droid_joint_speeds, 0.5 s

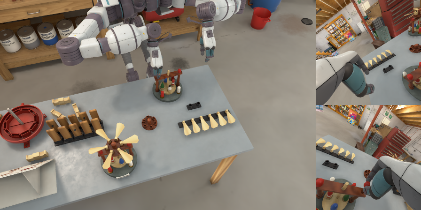R joints 138 42 -91 133 65 -103 108, 618 -87 207, 6 -2 -100, 93 -36 6, 6, tips 21 38 153, 24 72 155, 9 55 79. L joints 118 59 -60 127 69 -90 56, 657 197 274, 5 -2 -100, -99 13 -5, 22, tips 21 -28 153, 22 -87 155, 9 -54 93. Torso joints 323. Base. Camera 1475 -479 1299, -50 23 -83, 42 91 0

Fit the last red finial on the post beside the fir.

[0.07, -0.02, -0.08, 0.04, 0.03, 0.03, 0.08, 1.00, 0.000, 0.000, 0.000, 0.000, 0.000, 0.000, 0.000, 0.000, 0.000, 0.00, 0.00, 0.00, 0.00, 0.00, 0.00, 0.00, 0.81, 0.000, 0.000, 0.000, 0.000, 0.000, 0.000, 0.000, 0.000, 0.000, 0.000, 0.000, 0.000, 0.000]
